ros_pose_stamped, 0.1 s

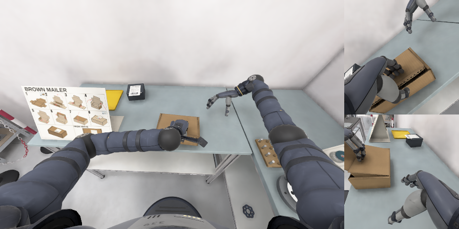R 600 -246 966, -43 25 -87, 50 86 0, 92, tips 15 -6 125, 21 101 126, 4 100 125, -13 101 121, -28 100 104. L 437 -49 957, 12 -13 -98, -97 21 -15, 42, tips 15 -25 124, 21 -80 125, 4 -82 125, -13 -79 122, -28 -81 109. Base. Head 1 49. Camera 127 1 1467, 65 2 -76, 2 -100 0
right_pose: {position: {x: 0.5999, y: -0.2456, z: 0.9660}, orientation: {x: -0.251, y: -0.933, z: -0.069, w: 0.250}}
right_gripper: {position: 0.0917}
right_thumb: {thumb_x: 0.0151, thumb_y: -0.0064, thumb_z: 0.1247}
right_index: {index_x: 0.0210, index_y: 0.1006, index_z: 0.1259}
right_middle: {middle_x: 0.0041, middle_y: 0.1001, middle_z: 0.1254}
right_ring: {ring_x: -0.0127, ring_y: 0.1010, ring_z: 0.1214}
right_little: {little_x: -0.0277, little_y: 0.1002, little_z: 0.1044}
left_pose: {position: {x: 0.4370, y: -0.0485, z: 0.9573}, orientation: {x: -0.622, y: 0.778, z: -0.090, w: 0.005}}
left_gripper: {position: 0.0416}
left_thumb: {thumb_x: 0.0154, thumb_y: -0.0247, thumb_z: 0.1236}
left_index: {index_x: 0.0210, index_y: -0.0802, index_z: 0.1251}
left_middle: {middle_x: 0.0036, middle_y: -0.0823, middle_z: 0.1253}
left_ring: {ring_x: -0.0126, ring_y: -0.0789, ring_z: 0.1216}
left_little: {little_x: -0.0278, little_y: -0.0811, little_z: 0.1094}
base: {forward: 0.0000, left: 0.0000, turn_left: 0.000}
head: {pan: 0.024, tilt: 0.857}

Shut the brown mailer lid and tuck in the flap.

right_pose: {position: {x: 0.5998, y: -0.2461, z: 0.9658}, orientation: {x: -0.251, y: -0.933, z: -0.067, w: 0.250}}
right_gripper: {position: 0.0918}
right_thumb: {thumb_x: 0.0151, thumb_y: -0.0069, thumb_z: 0.1244}
right_index: {index_x: 0.0209, index_y: 0.1006, index_z: 0.1260}
right_middle: {middle_x: 0.0042, middle_y: 0.1002, middle_z: 0.1254}
right_little: {little_x: -0.0277, little_y: 0.1006, little_z: 0.1049}
left_pose: {position: {x: 0.4371, y: -0.0486, z: 0.9614}, orientation: {x: -0.622, y: 0.778, z: -0.088, w: 0.002}}
left_gripper: {position: 0.0406}
left_thumb: {thumb_x: 0.0155, thumb_y: -0.0250, thumb_z: 0.1234}
left_index: {index_x: 0.0210, index_y: -0.0811, index_z: 0.1252}
left_middle: {middle_x: 0.0036, middle_y: -0.0799, middle_z: 0.1252}
left_ring: {ring_x: -0.0126, ring_y: -0.0794, ring_z: 0.1216}
left_little: {little_x: -0.0280, little_y: -0.0813, little_z: 0.1094}
base: {forward: 0.0001, left: 0.0000, turn_left: 0.000}
